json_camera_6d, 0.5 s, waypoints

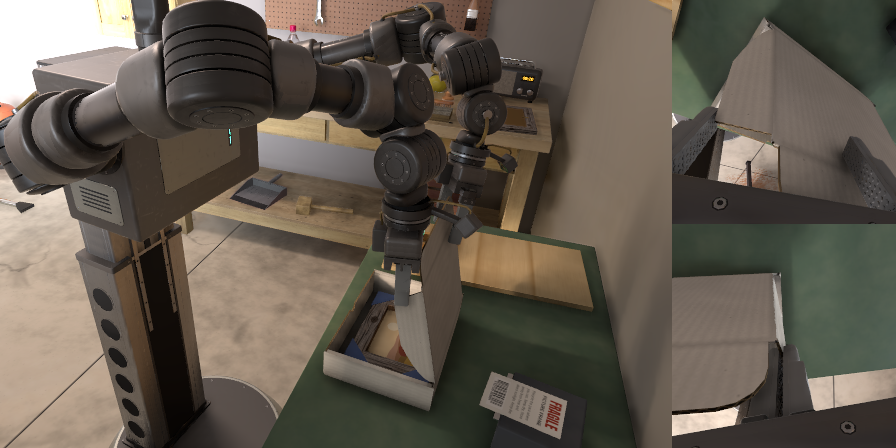R 98 105 719, 1 90 44, -21 43 -88, 2. L 204 4 893, -21 93 30, 2 31 -95, 110. Base. Camera 1525, 4 -86 -50
{"right": {"position": [0.098, 0.105, 0.719], "rotation": [0.977, 0.085, -0.194, -0.211, 0.427, -0.879], "gripper": 0.002}, "left": {"position": [0.204, 0.004, 0.893], "rotation": [0.978, 0.190, 0.082, 0.020, 0.307, -0.951], "gripper": 0.110}, "base": [0.000, 0.000, 0.000]}

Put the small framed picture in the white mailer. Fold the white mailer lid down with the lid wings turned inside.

{"right": {"position": [0.063, 0.121, 0.760], "rotation": [0.828, -0.065, -0.558, -0.468, 0.468, -0.750], "gripper": 0.000}, "left": {"position": [0.151, 0.036, 0.901], "rotation": [0.976, 0.196, 0.100, 0.048, 0.254, -0.966], "gripper": 0.110}, "base": [0.000, 0.000, 0.000]}
